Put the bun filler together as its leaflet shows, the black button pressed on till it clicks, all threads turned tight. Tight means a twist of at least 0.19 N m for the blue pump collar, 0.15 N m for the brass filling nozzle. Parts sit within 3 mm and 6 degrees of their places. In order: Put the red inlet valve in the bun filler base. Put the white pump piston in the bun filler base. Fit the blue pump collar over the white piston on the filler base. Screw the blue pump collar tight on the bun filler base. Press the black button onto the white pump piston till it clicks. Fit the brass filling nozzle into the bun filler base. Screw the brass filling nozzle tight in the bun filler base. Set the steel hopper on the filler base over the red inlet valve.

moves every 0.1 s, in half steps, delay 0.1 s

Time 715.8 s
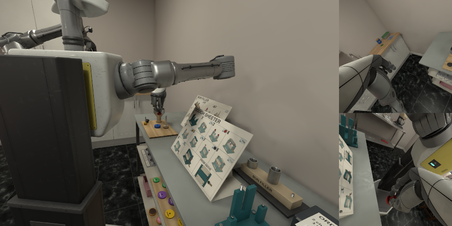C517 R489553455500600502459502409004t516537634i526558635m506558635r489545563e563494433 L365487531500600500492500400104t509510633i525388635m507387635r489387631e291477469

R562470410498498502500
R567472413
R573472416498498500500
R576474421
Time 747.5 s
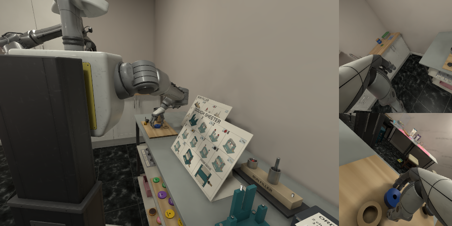C517 R481610539500600500414500449061t512512634i525589635m507589635r489543571e518538476 L365487531500600500492500400104t509510633i525388635m507387635r489387631e291477469

Rt501505500i500495500
Rt501504500i500495500m500496500
Rt501504500i500495500m500496500
Rt501504500i500495500m500496500
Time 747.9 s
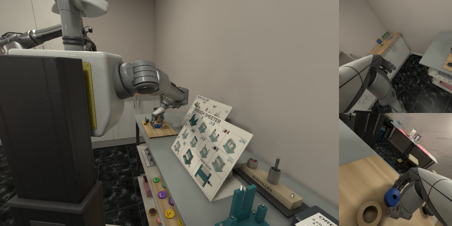C517 R481610539500600500414500449050t513517634i525583635m507584635r489543571e518538476 L365487531500600500492500400104t509510633i525388635m507387635r489387631e291477469

Rt500499500i500501500m500496500
Rt500502500i500499500m500499500
Rt501509499i500496499m500497499r500500498
Rt501517498i499492499m500495499r500500497
R499492496t501518497i499492499m500493498r500500497
R499482496t501518497i499491499m500492498r500500497
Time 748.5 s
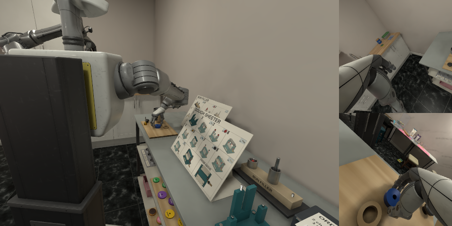C517 R481610539500600500414500449046t513519634i526581635m507581635r489544570e518538476 L365487531500600500492500400104t509510633i525388635m507387635r489387631e291477469

R508466492t501517497i499490499m500491498r500500497
R522452485500496500500t501517497r500500497
R543450473502490500500t501517497i499490498r500500497
R562458461500484500500t501517497r500501497
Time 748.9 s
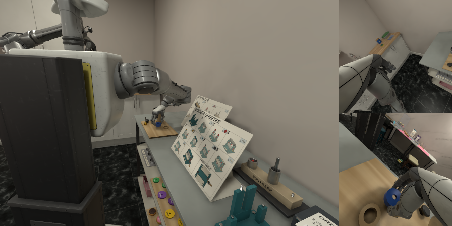C517 R483604537500600500414500448045t514520634i526581636m507581635r489544566e523534474 L364487531500600500492500400104t509510633i525388635m507387635r489387631e291477469

R577470452500476500500t501518497r500501497
R586478448500470500500t501518497r500501497
R591486443498468500500t501518497r500501498
R593492441498468500500t501518497
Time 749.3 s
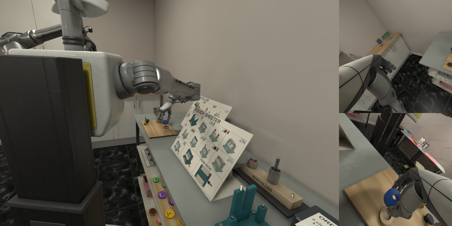C517 R498597528500600502424501435045t513519634i526580635m507581635r489545562e535528468 L365487531500600500492500400104t509510633i525388635m507387635r489387631e291477468

R592494439498466500500t501518497r500502499
R590494437498466500500t501518497
R589492436498466500500t501518497
R589490434498466500500t501518497
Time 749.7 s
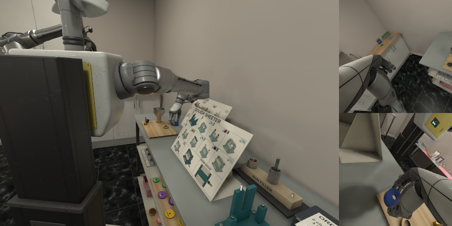C517 R518596516500600501442501418045t513519634i526580635m507581635r489547561e545524459 L365487531500600500492500400104t509510633i525388635m507387635r489387631e291477469

R586488429498466500500t501518497
R582486427498466500500t501518497
R579484424498466500500t501518497
R577482423498466500500t501518497
